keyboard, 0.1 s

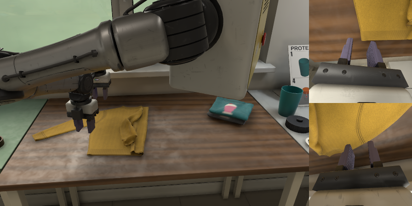R -241 478 997, 0 100 0, -100 0 4, 34. L -250 488 758, 0 100 0, 98 0 -21, 35. Base. Camera 584, 0 46 89, 100 1 0

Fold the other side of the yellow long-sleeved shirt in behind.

R> a10 f9 L> d2 f7 s3 q2
